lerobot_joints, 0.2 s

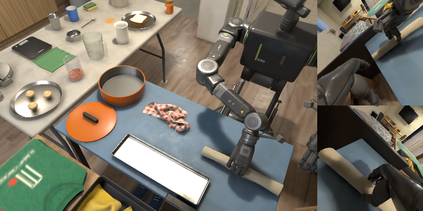R joints 92 2 -88 69 49 -71 66, 628 82 796, 0 0 -100, 99 11 0, 34, tips 17 13 125, 21 63 125, 3 61 126, -13 59 122, -28 57 109. L joints 113 72 -101 127 63 -67 59, 476 275 871, 0 0 -100, -100 5 0, 96, tips 15 12 123, 21 -106 124, 4 -107 125, -12 -107 122, -28 -104 102. Torso joints 178. Base. Camera 1164 29 1691, -55 -35 -76, -54 84 0
{"right_j1.pos": 91.9, "right_j2.pos": 2.1, "right_j3.pos": -88.3, "right_j4.pos": 68.5, "right_j5.pos": 48.7, "right_j6.pos": -71.1, "right_j7.pos": 66.2, "right_grip.pos": 36, "right_thumb_x.pos": 17.3, "right_thumb_y.pos": 13.0, "right_thumb_z.pos": 124.6, "right_index_x.pos": 20.9, "right_index_y.pos": 63.3, "right_index_z.pos": 125.4, "right_middle_x.pos": 3.3, "right_middle_y.pos": 61.4, "right_middle_z.pos": 125.9, "right_ring_x.pos": -12.7, "right_ring_y.pos": 59.2, "right_ring_z.pos": 122.2, "right_little_x.pos": -27.8, "right_little_y.pos": 57.5, "right_little_z.pos": 109.4, "left_j1.pos": 113.0, "left_j2.pos": 71.6, "left_j3.pos": -101.0, "left_j4.pos": 126.6, "left_j5.pos": 63.3, "left_j6.pos": -67.2, "left_j7.pos": 58.5, "left_grip.pos": 100, "left_thumb_x.pos": 15.5, "left_thumb_y.pos": 12.4, "left_thumb_z.pos": 123.0, "left_index_x.pos": 20.8, "left_index_y.pos": -105.9, "left_index_z.pos": 123.8, "left_middle_x.pos": 4.3, "left_middle_y.pos": -106.7, "left_middle_z.pos": 125.5, "left_ring_x.pos": -12.5, "left_ring_y.pos": -107.0, "left_ring_z.pos": 122.0, "left_little_x.pos": -28.2, "left_little_y.pos": -104.5, "left_little_z.pos": 102.2, "t1.pos": 177.9, "forward.pos": 0.0, "left.pos": 0.0, "turn_left.pos": 0.0}

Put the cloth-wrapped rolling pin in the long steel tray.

{"right_j1.pos": 94.8, "right_j2.pos": 3.7, "right_j3.pos": -86.9, "right_j4.pos": 69.5, "right_j5.pos": 51.4, "right_j6.pos": -72.7, "right_j7.pos": 64.1, "right_grip.pos": 21, "right_thumb_x.pos": 17.3, "right_thumb_y.pos": 47.0, "right_thumb_z.pos": 116.6, "right_index_x.pos": 19.9, "right_index_y.pos": 46.3, "right_index_z.pos": 120.4, "right_middle_x.pos": 4.4, "right_middle_y.pos": 51.5, "right_middle_z.pos": 121.8, "right_ring_x.pos": -12.1, "right_ring_y.pos": 54.1, "right_ring_z.pos": 120.3, "right_little_x.pos": -27.8, "right_little_y.pos": 55.5, "right_little_z.pos": 109.4, "left_j1.pos": 113.0, "left_j2.pos": 71.6, "left_j3.pos": -101.0, "left_j4.pos": 126.6, "left_j5.pos": 63.3, "left_j6.pos": -67.2, "left_j7.pos": 58.6, "left_grip.pos": 100, "left_thumb_x.pos": 15.2, "left_thumb_y.pos": 12.7, "left_thumb_z.pos": 123.1, "left_index_x.pos": 20.7, "left_index_y.pos": -105.7, "left_index_z.pos": 123.9, "left_middle_x.pos": 4.2, "left_middle_y.pos": -106.4, "left_middle_z.pos": 125.5, "left_ring_x.pos": -12.7, "left_ring_y.pos": -107.6, "left_ring_z.pos": 121.6, "left_little_x.pos": -28.6, "left_little_y.pos": -104.6, "left_little_z.pos": 102.4, "t1.pos": 178.2, "forward.pos": 0.1, "left.pos": 0.0, "turn_left.pos": 0.0}
